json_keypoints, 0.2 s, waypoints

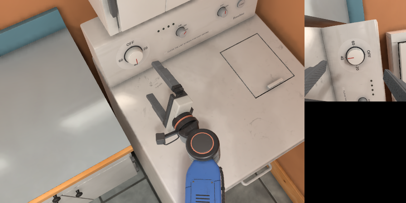R 844 -292 148, 96 -1 -27, 25 -30 92, 128. Camera 525 -107 894, 33 -18 -93, -50 -87 0
{"arm": {"points": [728.4, -291.0, 180.0, 825.5, -270.3, 80.0, 862.6, -314.1, 216.2]}}

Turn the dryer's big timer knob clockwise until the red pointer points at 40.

{"arm": {"points": [728.1, -292.3, 180.9, 825.2, -271.6, 80.9, 862.3, -315.5, 217.0]}}
